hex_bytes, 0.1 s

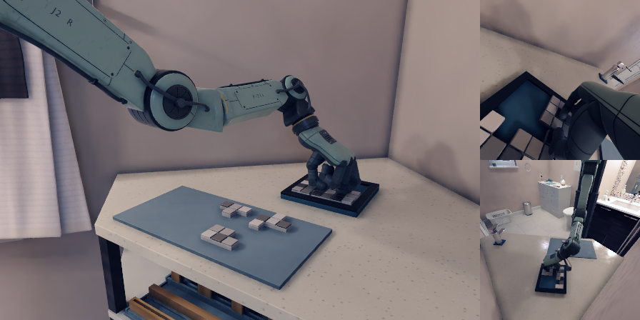R 219 339 791, -2 100 0, 80 1 -60, 11, tips 22 34 129, 24 74 131, 8 54 77, -13 51 68. Base. Camera 362, 0 31 95, 100 1 0

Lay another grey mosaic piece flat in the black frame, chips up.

800800800800800800DE08008008007FA816800800800800800800800800800800
